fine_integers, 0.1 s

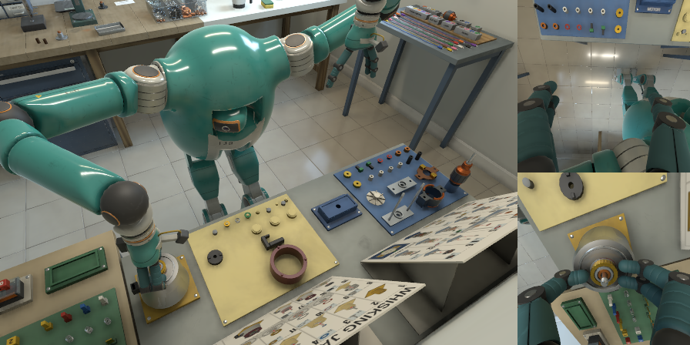R 485 -347 88, 0 0 -100, 97 -26 0, 37, tips 0 -28 129, 12 26 130, -12 26 130. L 259 314 274, 0 0 -100, 0 -100 0, 126, tips 0 75 145, 12 -74 147, -12 -74 147. Base. Camera 849 -295 709, -61 32 -72, 46 89 1
48524,-34686,8776,24934,19106,-69,3703,0,-2779,12876,1151,2648,13021,-1151,2621,13029,25867,31366,27424,-31409,-20,72,12610,0,7514,14545,1151,-7403,14656,-1151,-7404,14655,0,0,0

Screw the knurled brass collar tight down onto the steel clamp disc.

48477,-34774,8776,19565,24562,-65,3701,0,-2740,12878,1152,2662,13017,-1151,2581,13016,25860,31377,27425,-31410,-23,71,12610,0,7514,14545,1151,-7403,14656,-1152,-7404,14655,-2,3,0
